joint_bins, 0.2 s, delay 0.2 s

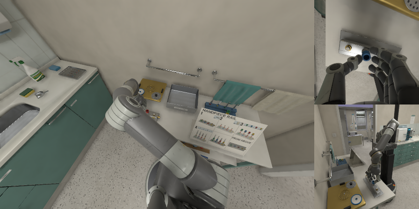R joints -80 63 -42 81 23 65 86, 448 493 105, 3 -9 -100, 26 -96 9, 26, tips 0 -24 176, 30 16 177, 0 25 179, -30 18 177. Torso joints 846. Base. Camera 7 181 904, 54 19 -82, 33 -95 0

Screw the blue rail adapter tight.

141 116 152 138 112 104 57 46 128 128 128 128 130 128 128 127 128 128 129 128 128 128 128 128
